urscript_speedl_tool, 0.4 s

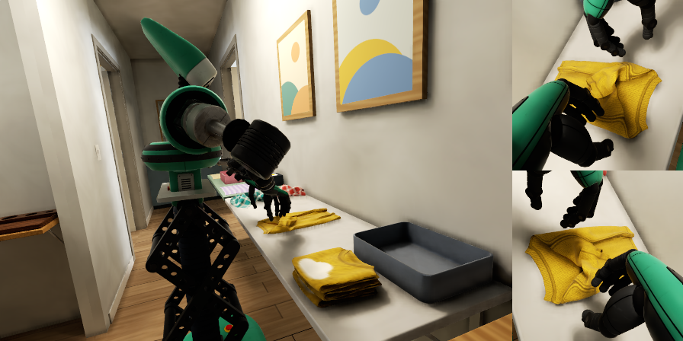R 41 327 914, 1 100 -1, 56 0 83, 34, tips 15 22 124, 21 72 125, 4 71 126, -12 72 122, -28 74 109. L -12 329 1056, 0 100 -1, -93 0 37, 34, tips 15 -22 125, 21 -71 125, 4 -72 126, -13 -72 122, -27 -74 109. Base. Camera 408, -1 16 99, 100 9 0

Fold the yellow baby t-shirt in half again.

speedl(in_tool([0.049, 0.005, 0.079, 0.00, 0.00, 0.06]), a=5) # right
rq_move(164) # right
set_thumb([0.000, 0.000, 0.000]) # right
set_index([0.000, 0.000, 0.000]) # right
set_middle([0.000, 0.000, 0.000]) # right
set_ring([0.000, 0.000, 0.000]) # right
set_little([0.000, 0.000, 0.000]) # right
speedl(in_tool([0.036, -0.007, 0.073, 0.00, 0.00, -0.05]), a=5) # left
rq_move(164) # left
set_thumb([0.000, 0.000, 0.000]) # left
set_index([0.000, 0.000, 0.000]) # left
set_middle([0.000, 0.000, 0.000]) # left
set_ring([0.000, 0.000, 0.000]) # left
set_little([0.000, 0.000, 0.000]) # left
set_base([0.000, 0.000, 0.000])
